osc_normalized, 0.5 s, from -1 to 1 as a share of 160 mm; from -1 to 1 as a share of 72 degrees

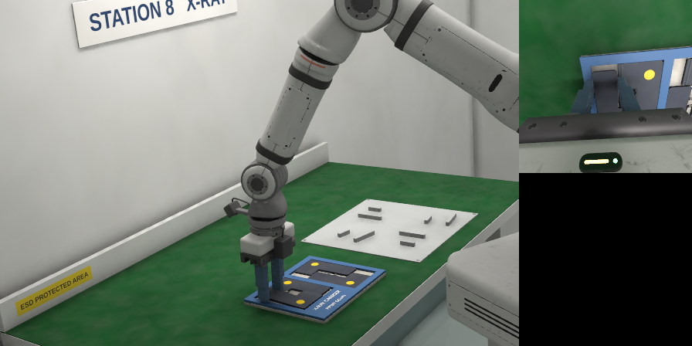R 472 361 23, 5 3 -100, 45 -89 0, 34. Base. Camera -812 944 679, 87 -40 -29, -44 -89 -10

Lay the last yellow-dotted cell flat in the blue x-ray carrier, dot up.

[0.000, 0.000, -0.012, -0.007, 0.003, 0.000, 0.10, 0.000, 0.000, 0.000]
